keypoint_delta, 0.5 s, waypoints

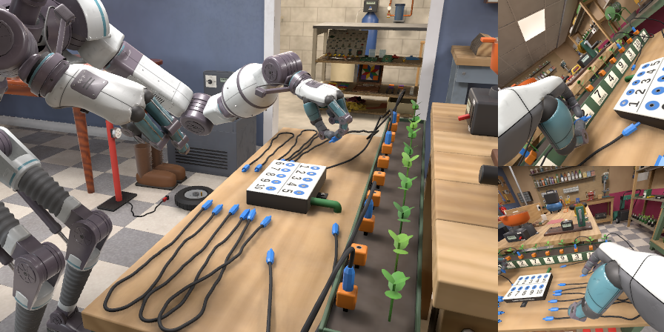R -146 215 664, 39 77 51, 81 -1 -59, 50, tips 22 10 154, 21 106 154, 9 55 93. L 219 326 1013, 41 87 -28, -50 47 73, 1, tips 24 -40 134, 27 -68 136, 9 -55 79. Base. Camera 409, 0 37 93, 100 0 0

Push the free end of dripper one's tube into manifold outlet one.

R500500500496500503504500497t500500500m500500500 L438507466564463509545471509t500493497i501507496m500501501 B500500500
